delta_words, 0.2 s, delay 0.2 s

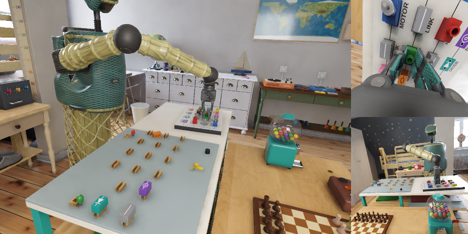R 201 389 1133, 1 100 0, -97 1 24, 22. Base. Camera 441, 2 34 94, 100 -5 0

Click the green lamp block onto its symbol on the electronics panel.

R up 3 tipaway 0 close 22 B500500500
